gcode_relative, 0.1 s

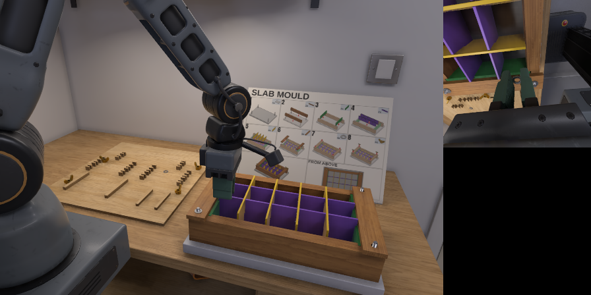R 314 -249 139, 0 1 -100, -100 -7 0, 14. Base. Camera -201 -400 463, 88 27 -39, 30 -96 1

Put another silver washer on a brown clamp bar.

G91 G1 X-2.2 Y-23.9 Z0.0 A0.0 B0.0 C0.0 S0.0
